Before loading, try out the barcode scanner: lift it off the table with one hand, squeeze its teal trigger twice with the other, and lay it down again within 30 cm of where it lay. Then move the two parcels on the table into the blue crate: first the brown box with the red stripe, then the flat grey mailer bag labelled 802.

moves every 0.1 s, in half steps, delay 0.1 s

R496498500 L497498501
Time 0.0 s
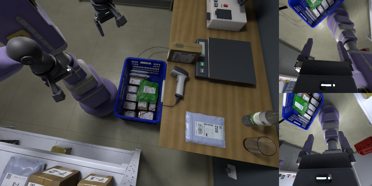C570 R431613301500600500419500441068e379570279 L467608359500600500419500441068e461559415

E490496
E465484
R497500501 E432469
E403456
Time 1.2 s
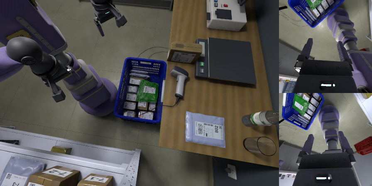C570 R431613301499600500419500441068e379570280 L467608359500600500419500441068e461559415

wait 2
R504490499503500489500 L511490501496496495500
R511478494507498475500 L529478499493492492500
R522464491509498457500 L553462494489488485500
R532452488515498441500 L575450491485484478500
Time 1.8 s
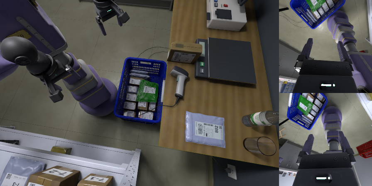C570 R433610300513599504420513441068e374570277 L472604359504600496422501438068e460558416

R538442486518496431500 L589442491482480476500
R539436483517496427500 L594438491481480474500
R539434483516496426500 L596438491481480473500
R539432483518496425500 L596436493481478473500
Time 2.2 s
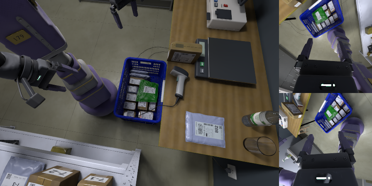C570 R442597297561578516441558444068e361577273 L492591356523596485432505427068e462559414

R537430484519496427500 L596436493481478473500
R532430483519496427500 L596436491481478473500
R531430484518496425500 L596434491481478473500
R530428482518496425500 L594434491481480473500
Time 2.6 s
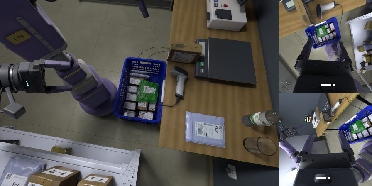C570 R451581293591531526484587453068e355588273 L514577354544587477446505416068e463551408

R528430483519496429500 L592436492481480473500
R524438484517498434500 L584440492481480474500
R515454487513500450500 L561454495487486479500
R506470492511500467500 L539468496491492486500
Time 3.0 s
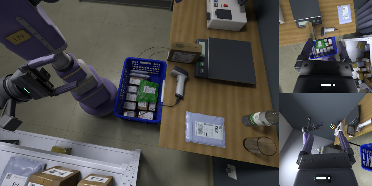C570 R457567289593480529531588464068e363602280 L534565351561574474460501408068e464545399

R501484497505500482500 L516482499
R498494501 L500494500499498496500
hold
hold
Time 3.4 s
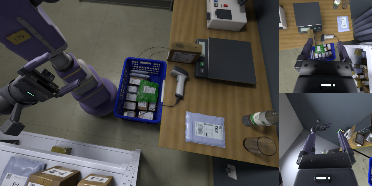C570 R458565288590468528541585466068e366606283 L538562351565571474462500407068e464544397

hold
hold
R495496504 L492498502
R493496504 L490498503
hold
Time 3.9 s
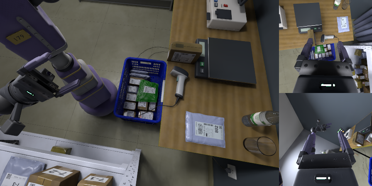C570 R458564288590468528540585466068e366606283 L538562351566571474462500407068e464544398

R494498502
L494498502
hold
L494500502
R496504501 L494504502
R496510501e508514504 L494510502e504512492
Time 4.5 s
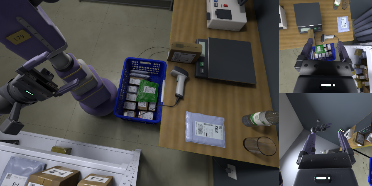C570 R458565288590468528540585466068e365606283 L538562351566571474462500407068e464545398

R496516501e509524501 L496516501e503522491
R496522501e509530501 L496522501e503528491
R496528501502500499500e506534500 L494528502e504532492
R496534501e506538500 L494536502e505538494
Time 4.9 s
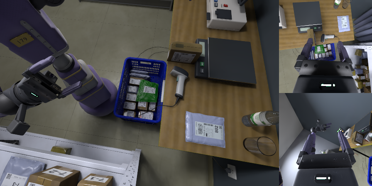C570 R458570288590468528540585466068e366613283 L538567351566571474462500407068e464551398

R496540501e507544502 L494542502e506544494
R496544501e508550504 L496546499e507546496
R496548501e508550504 L496548499e507546496
R496544501e507546502 L494544502e505546496
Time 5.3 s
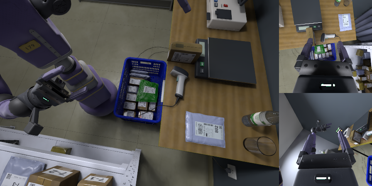C570 R458578288590468528540585467068e366620283 L538575351566571474462500407068e465559399

R496542501e506544500 L494542502e505544494
R496538501e506542498 L494538502e506542492
R496538501e508542498 L494538502e506542492
R497538503e507542496 L496540501e506542492
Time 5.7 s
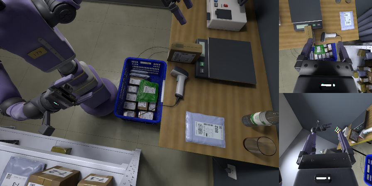C570 R458589288590468528540585467068e366633283 L538586351566571474462500407068e466571399

R496538501e505542496 L496540501e506544492
R496540501e506544498 L494540502e506544494
R496538501e505542496 L494538502e506542492
R496538501e505542496 L496538501500500500500e506544492
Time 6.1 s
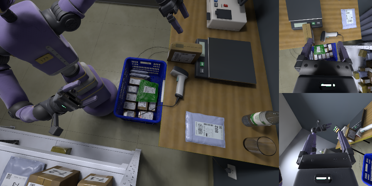C570 R458599288590468528540585467068e366643282 L538596351566571474462500407068e467582399

R496538501e505542496 L496538501e506542492
R496536501e505540496 L494538502e506542492
R496536501e506540494 L494538502e506542494
R496540501e505544496 L496540501e506544494
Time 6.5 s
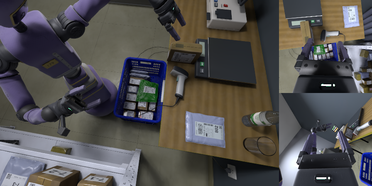C570 R458608288590468528540585467068e366652280 L538605351565571474462500407068e467592399

R496538501e505544496 L496540501e506542492
R497540503e505544496 L496540501e506544494
R497538503500500500500e505542494 L494540502e506544494
R496536501e506540494 L494538502e506544492
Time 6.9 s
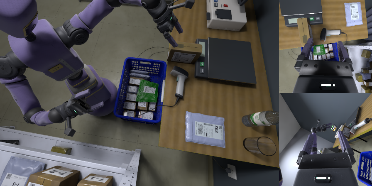C570 R458617288590468528540585467068e366662279 L538615351565571474462500407068e468603400

R496540501e505542494 L496538501e506544494
R496540501e505542494 L496540501e506544494
R497536503e506540494 L494538502e506542492
R497536503e506542494 L496538501e506544492
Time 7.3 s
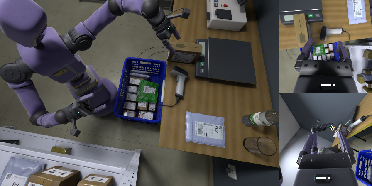C570 R458626288591468528540585467068e366671277 L538624351565571474462500407068e469613399

R496538501e506542494 L496540501e508546493
R496538501e506540492 L494538502e506544494
R497536503e506540492 L494538502e506544492
R497538503e506544494 L496540501e508548493
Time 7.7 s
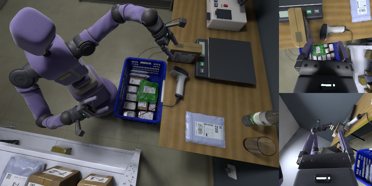C570 R458634288591468528540585467068e366678275 L538631351565571474462500407068e470622399

R497540503e506544494 L496540501e508548493
R497540503e504542492 L496540501e508548493
R497536503e506542494 L495538504e508546493
R497534503e508542493 L495536504e506544494
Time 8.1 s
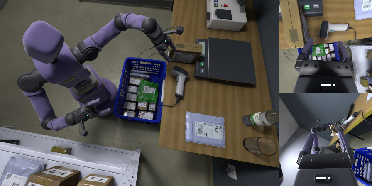C570 R458645288591468528540585467068e367690273 L538642351565571474462500407068e472636399

R497536503e508544493 L496538501e508546491
R496538501e506546494 L496540501e510550491
R497536503e507546496 L494540502e508550493
R495534504e507544496 L494536502e508546493
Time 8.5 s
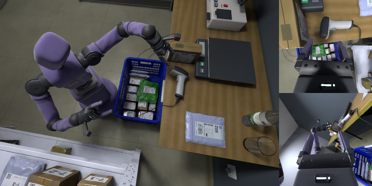C570 R458654288591468528540585467068e368700272 L538651351565571474462500407068e473648398

R495532504e509542495 L497532503e508542491
R497526503e513542494 L497528503e506538492
R497518503e513534494 L495520504e504528492
R497512503e507520496 L494514502
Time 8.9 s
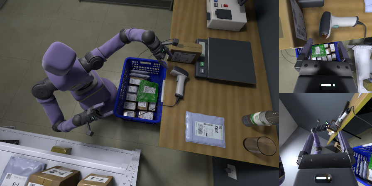C570 R458660288591468528540585467068e370710271 L538658351565571474462500407068e475657396

R497506505e503508497 L494508502
Re501502497
R497500503
L496500501
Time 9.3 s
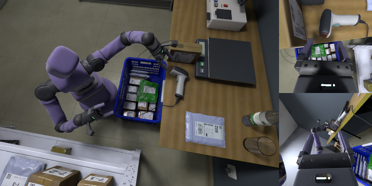C570 R458662288591468528540585467068e370711271 L537659351565571474462500407068e475659396

hold
hold
L504508499
L511516496
L522526491
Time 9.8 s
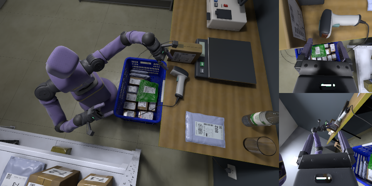C570 R458662288591468528540585467068e370711271 L539661351565571474462500407068e475659396

L531536486
L532540483
L533540485
L528532489497500499500
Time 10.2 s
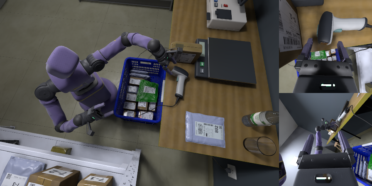C570 R458662288591468528540585467068e370711271 L547669347565571474462500407068e476657393

L520526491
L513518494
L508510498
hold
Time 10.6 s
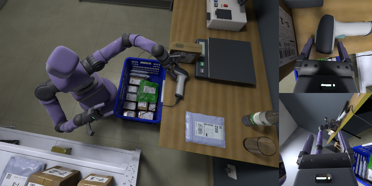C570 R458662288591468528540585467068e370711271 L552674345565571473462500407068e477657391

hold
L494498502500500500460
L494500502500500500460
L496500501502500499460
L496498501502500499460
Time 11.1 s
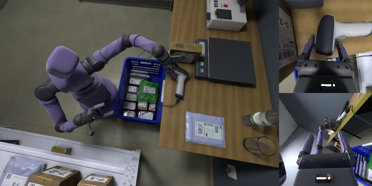C570 R458662288591468528540585467068e370711271 L552674345566571473462500407051e477656391

L494498502500500500460
L494498502500500500490
L494498502500500500490
L496498501499500498490
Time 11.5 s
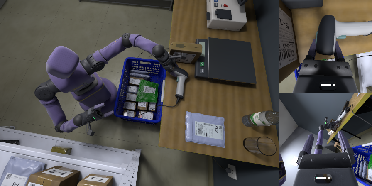C570 R458662288591468528540585467068e370711271 L552674345565571473462500407043e477656391

hold
hold
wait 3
L495486504
L494470502498498501500
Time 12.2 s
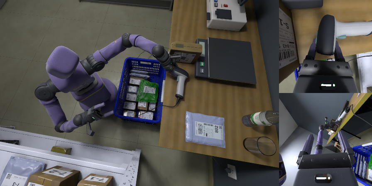C570 R458662288591468528540585467068e370711271 L552673345566571473462500408043e477656391

L489452499499498503500
R496498501497500499500 L482440497497498505500
L462446487492500513500
L439462473486500521500
